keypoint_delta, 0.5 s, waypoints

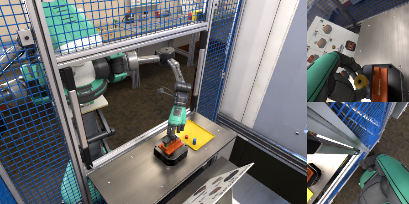R -345 443 758, 76 58 30, -29 72 -63, 96, tips 15 -12 123, 21 106 124, 4 106 125, -13 107 122, -28 104 102. L 102 686 751, 1 100 1, 27 -1 96, 24, tips 16 -27 124, 24 -67 125, 6 -66 125, -10 -41 58, -21 -40 52. Base. Camera 821, 1 56 83, 100 -2 0

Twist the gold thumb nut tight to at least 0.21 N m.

R500500500501501499500501500 L500501500514500462480499533t500486496i498508498m500506498r499498498l500498498 B500500500
